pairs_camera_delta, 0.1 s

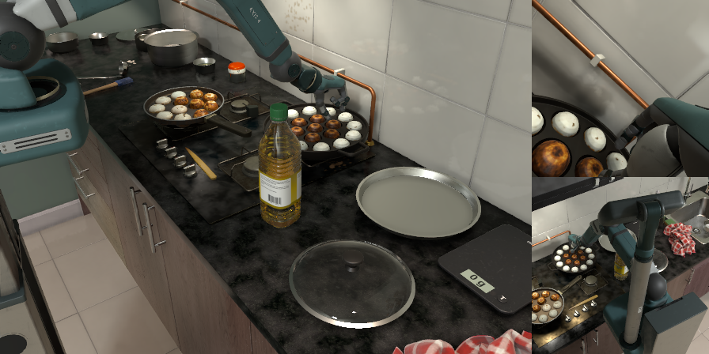R 184 -176 1360, 26 72 64, 82 -52 25, 18, tips 15 24 124, 15 71 125, 6 43 74. Base. Camera 708, -3 -84 -55

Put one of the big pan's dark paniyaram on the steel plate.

position x=+2 y=+4 z=+10 rotation rx=+0.0 ry=+0.1 rz=-1.1 grip=+1 thumb thumb_x=+0 thumb_y=+0 thumb_z=+0 index index_x=+0 index_y=+0 index_z=+0 middle middle_x=+0 middle_y=+0 middle_z=+0 | base forward=+0 left=+0 turn_left=+0.0
